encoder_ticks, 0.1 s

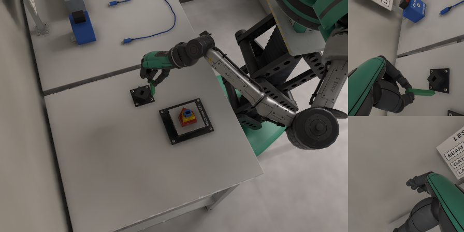R joints 52 58 -26 122 -112 44 -82, 511 -105 452, 23 95 -20, 97 -24 -1, 96, tips 15 -12 123, 21 106 124, 4 106 125, -13 107 122, -28 104 102. L joints 59 54 -63 116 42 -62 13, 524 156 138, 28 24 -93, -74 67 -5, 0, tips 15 -35 124, 17 -53 126, 6 -43 70, -10 -40 63, -20 -38 57. Torso joints 317. Base. Camera 582 640 929, -12 -41 -91, -98 19 4
2635,2712,1755,3441,777,2554,1116,96,15,-12,123,21,106,124,4,106,125,-13,107,122,-28,104,102,2719,2667,1329,3362,2529,1344,2194,0,15,-35,124,17,-53,126,6,-43,70,-10,-40,63,-20,-38,57,317,0,0,2048

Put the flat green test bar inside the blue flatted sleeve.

2635,2712,1755,3440,778,2553,1115,96,15,-12,123,21,106,124,4,106,125,-13,107,122,-28,104,102,2709,2826,1357,3432,2741,1463,1966,0,16,-47,121,18,-41,121,6,-43,70,-10,-40,63,-20,-38,57,317,0,0,2048
